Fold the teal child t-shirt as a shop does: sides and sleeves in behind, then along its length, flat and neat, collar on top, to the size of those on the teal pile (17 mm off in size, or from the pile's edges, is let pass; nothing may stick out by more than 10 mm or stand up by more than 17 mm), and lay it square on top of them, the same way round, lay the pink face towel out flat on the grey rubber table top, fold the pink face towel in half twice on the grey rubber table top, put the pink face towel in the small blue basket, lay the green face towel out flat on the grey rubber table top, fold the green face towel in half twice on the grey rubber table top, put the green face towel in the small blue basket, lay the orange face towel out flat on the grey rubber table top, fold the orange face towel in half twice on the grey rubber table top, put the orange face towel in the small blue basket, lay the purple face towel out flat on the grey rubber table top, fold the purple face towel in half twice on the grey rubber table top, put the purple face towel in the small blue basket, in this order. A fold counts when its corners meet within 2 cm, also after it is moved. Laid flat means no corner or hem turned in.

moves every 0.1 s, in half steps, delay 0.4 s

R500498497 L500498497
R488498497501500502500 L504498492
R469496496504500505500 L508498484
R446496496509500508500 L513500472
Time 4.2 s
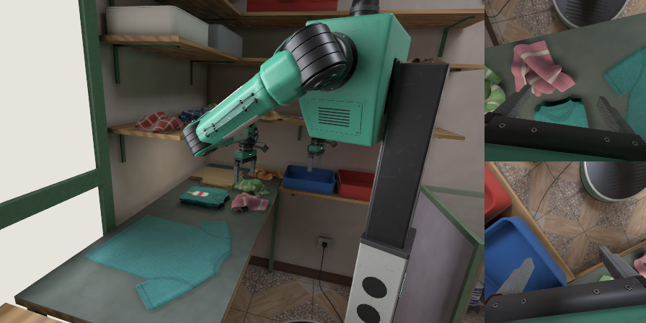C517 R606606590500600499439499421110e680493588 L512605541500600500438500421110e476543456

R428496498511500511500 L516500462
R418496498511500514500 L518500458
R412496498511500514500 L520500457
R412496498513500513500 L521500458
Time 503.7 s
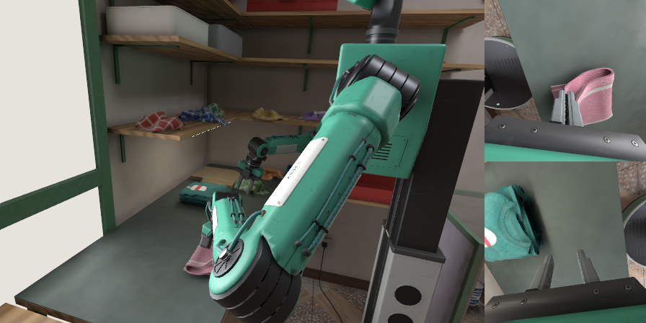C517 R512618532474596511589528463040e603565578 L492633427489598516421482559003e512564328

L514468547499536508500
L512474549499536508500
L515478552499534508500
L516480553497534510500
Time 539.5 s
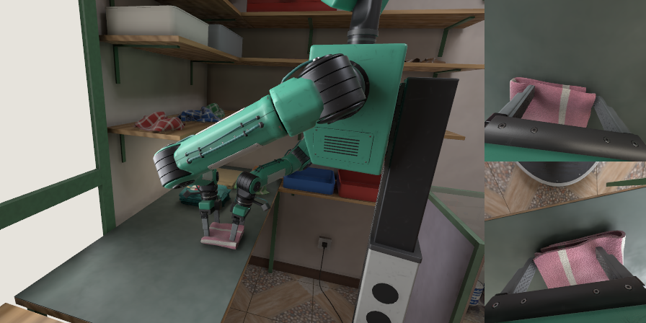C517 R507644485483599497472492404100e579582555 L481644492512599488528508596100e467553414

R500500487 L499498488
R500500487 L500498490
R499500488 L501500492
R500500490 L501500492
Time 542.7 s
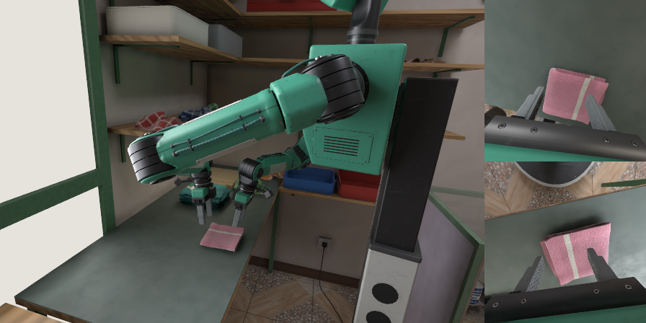C517 R508631483482598495472490404072e578580557 L477624476513599489521508597070e459543393

R500506503 L498486456507474502500
R500506503498500501500 L499486460510472503500
R500504500497500502500 L502486463511472504500
R500502500498500501497 L503486468511472504500
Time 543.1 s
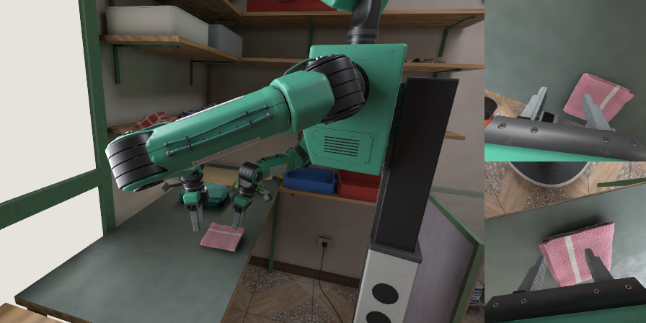C517 R507635484481598491471486405064e581581558 L473620457515599493504506600060e459538372

R501502502498500501500 L504486469511472504500
R501502502 L502488470511472504496
R501502502497500500500 L502488473511472504500
R501502502 L504488476511472504497
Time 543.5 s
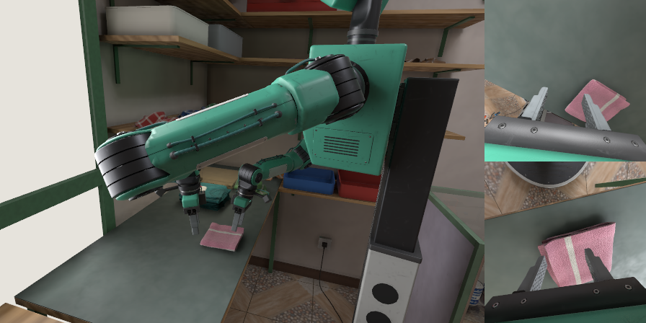C517 R506636484480597489472484405064e582581558 L472617448513599503484499599058e463536357

R501502502498500501500 L504488479512472506500e520486461
R500502500 L504490482512472506500
R500502500498500501500 L503492488511472504500
L501492492511472504500
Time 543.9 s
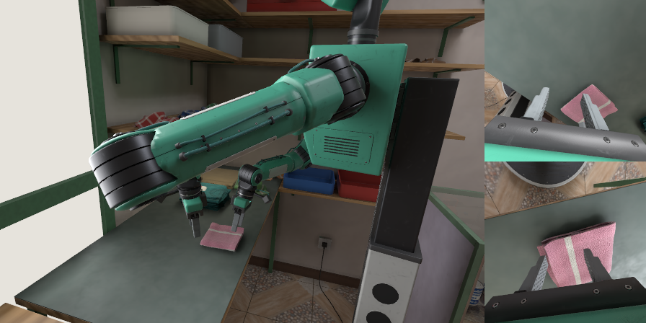C517 R506637484480597488472483406061e582581558 L473615442509599513465491593054e468533345

R503500500498500501500 L500492497514472505500
R503502500 L500494500515474503497
R503502500498500501500 L501494502518478501500
R503502500 L501494504523480500500
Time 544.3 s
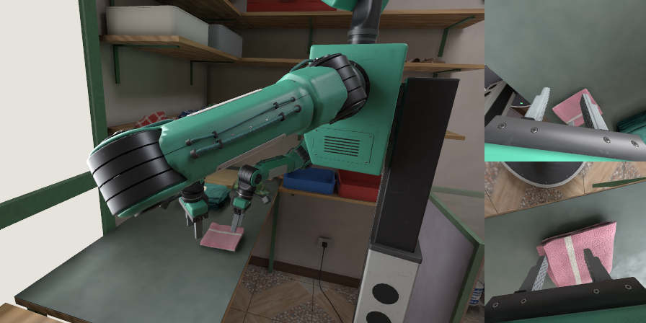C517 R506638484479597487472481406061e583581558 L473612437501597523445481581052e473531336

L502494506524480502500
R503502500 L502494506524482502500
L499492506526482500500
L499494506526480500500
